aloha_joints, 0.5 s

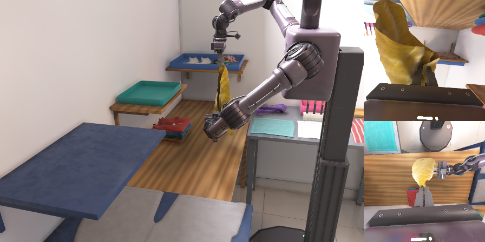R joints 145 37 -128 110 -76 38 150, 447 -196 1268, 0 0 -100, -5 100 0, 2. L joints 51 17 -103 69 16 38 56, 442 -178 1001, -1 -100 0, 100 -1 0, 12. Torso joints 882. Base. Camera 166 1373 1624, 28 -88 -39, -96 -29 -3
[0.887, 0.303, -1.804, 1.212, 0.278, 0.661, 0.982, 0.11, 2.535, 0.650, -2.237, 1.925, -1.323, 0.672, 2.626, 0.02, 0.882, 0.000, 0.000, 0.000]

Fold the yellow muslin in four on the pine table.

[0.887, 0.304, -1.804, 1.213, 0.277, 0.660, 0.983, 0.11, 2.535, 0.650, -2.237, 1.924, -1.323, 0.672, 2.627, 0.00, 0.882, 0.000, 0.000, 0.000]
